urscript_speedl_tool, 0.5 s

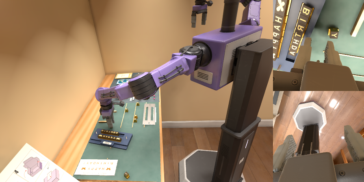R 414 231 1244, 0 100 0, 83 0 55, 94. L -228 659 773, 0 100 0, 9 0 100, 28. Base. Camera 729, -6 50 86, 99 11 0

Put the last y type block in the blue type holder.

speedl(in_tool([0.000, 0.000, 0.000, 0.00, 0.00, 0.00]), a=5) # right
rq_move(0) # right
speedl(in_tool([0.032, 0.041, 0.014, 0.00, 0.01, -0.17]), a=5) # left
rq_move(179) # left
set_base([0.000, 0.000, 0.000])
